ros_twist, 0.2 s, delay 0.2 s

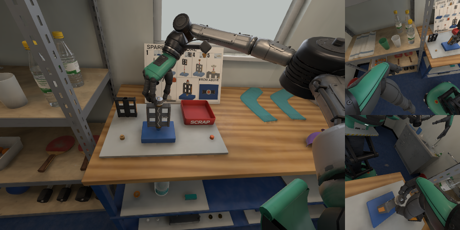R 517 -209 1027, -1 0 -100, -24 97 0, 29, tips 15 23 125, 24 67 125, 6 67 126, -10 43 56, -22 42 51. L 401 346 1209, -31 -29 -91, -95 13 29, 96, tips 15 12 123, 21 -106 124, 4 -106 125, -13 -107 122, -28 -104 102. Base. Head -28 32. Camera 144 -42 1288, 67 -40 -63, -47 -88 7

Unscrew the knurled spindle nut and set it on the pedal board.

right_twist: {linear: {x: 0.003, y: 0.003, z: -0.005}, angular: {x: -0.01, y: 0.03, z: -1.89}}
right_gripper: {position: 0.031}
right_thumb: {thumb_x: 0.000, thumb_y: 0.000, thumb_z: 0.000}
right_index: {index_x: 0.000, index_y: 0.000, index_z: 0.000}
right_middle: {middle_x: 0.000, middle_y: 0.000, middle_z: 0.000}
right_ring: {ring_x: 0.001, ring_y: -0.001, ring_z: 0.007}
right_little: {little_x: 0.000, little_y: 0.000, little_z: 0.000}
left_twist: {linear: {x: 0.000, y: 0.000, z: 0.000}, angular: {x: 0.00, y: 0.00, z: 0.00}}
left_gripper: {position: 0.096}
left_thumb: {thumb_x: 0.000, thumb_y: 0.000, thumb_z: 0.000}
left_index: {index_x: 0.000, index_y: 0.000, index_z: 0.000}
left_middle: {middle_x: 0.000, middle_y: 0.000, middle_z: 0.000}
left_ring: {ring_x: 0.000, ring_y: 0.000, ring_z: 0.000}
left_little: {little_x: 0.000, little_y: 0.000, little_z: 0.000}
cmd_vel: {linear: {x: 0.000, y: 0.000}, angular: {z: 0.00}}
head: {pan: 0.00, tilt: 0.00}
